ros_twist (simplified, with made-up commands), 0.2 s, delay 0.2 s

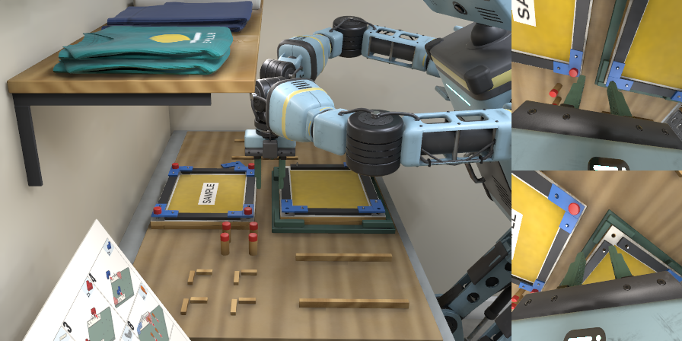R 557 -191 109, 0 0 -100, -69 -72 0, 42. L 578 32 119, 0 -1 -100, -100 1 0, 40. Base. Camera 587 1230 655, 2 -92 -39, -100 -2 -1

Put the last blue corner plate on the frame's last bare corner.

right_twist: {linear: {x: 0.176, y: -0.202, z: -0.017}, angular: {x: -0.01, y: -0.03, z: -0.71}}
right_gripper: {position: 0.042}
left_twist: {linear: {x: 0.000, y: 0.000, z: 0.000}, angular: {x: 0.00, y: 0.00, z: 0.00}}
left_gripper: {position: 0.040}
cmd_vel: {linear: {x: 0.000, y: 0.000}, angular: {z: 0.00}}
